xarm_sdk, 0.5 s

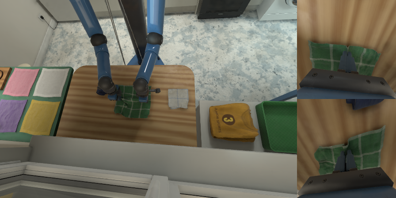R 534 -58 172, 4 1 -100, -100 3 -4, 8. L 541 136 173, 4 0 -100, 100 -3 4, 2. Base. Camera 812 276 1028, -31 -14 -94, -8 99 -12
right.set_servo_cartesian([533.7, -58.3, 172.5, -177.7, 0.4, -91.4])
right.set_gripper_position(72)
left.set_servo_cartesian([540.8, 135.9, 172.7, 178.0, -0.1, 88.5])
left.set_gripper_position(16)
base.move(0.0, 0.0, 0.0)

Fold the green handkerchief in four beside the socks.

right.set_servo_cartesian([535.9, -59.3, 213.8, -172.9, 0.3, -91.4])
left.set_servo_cartesian([540.7, 135.9, 213.2, 173.0, 0.1, 88.5])
left.set_gripper_position(10)
base.move(0.1, 0.2, 0.0)
